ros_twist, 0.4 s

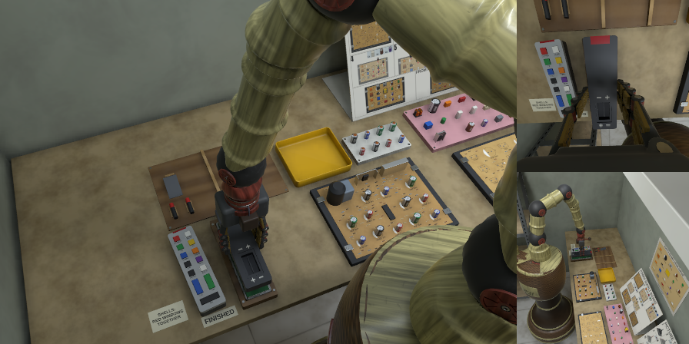R 404 -167 81, 1 -1 -100, -83 -55 0, 57. Base. Camera 290 287 957, 11 -59 -80, -98 -21 2

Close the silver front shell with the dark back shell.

twist: {linear: {x: -0.001, y: 0.006, z: -0.049}, angular: {x: 0.00, y: -0.01, z: 0.01}}
gripper: {position: 0.050}
cmd_vel: {linear: {x: 0.000, y: 0.000}, angular: {z: 0.000}}
